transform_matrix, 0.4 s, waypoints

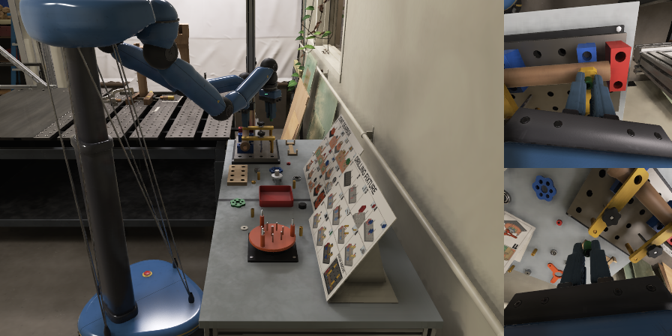R 655 -125 224, 9 2 -100, -12 99 1, 13. L 679 91 122, 0 0 -100, 82 58 0, 13. Base. Camera -586 -1500 798, 58 70 -41, 77 -64 0
right matrix: -0.989 -0.118 0.091 0.655 -0.117 0.993 0.016 -0.125 -0.093 0.005 -0.996 0.224; gripper: 0.013
left matrix: -0.577 0.817 0.003 0.679 0.817 0.577 0.000 0.091 -0.002 0.003 -1.000 0.122; gripper: 0.013
base: 0.000 0.000 0.000

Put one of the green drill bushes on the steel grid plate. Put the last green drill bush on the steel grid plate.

right matrix: -0.989 -0.118 0.092 0.655 -0.117 0.993 0.016 -0.125 -0.093 0.005 -0.996 0.225; gripper: 0.000
left matrix: -0.577 0.817 0.000 0.678 0.817 0.577 0.002 0.091 0.001 0.001 -1.000 0.122; gripper: 0.028
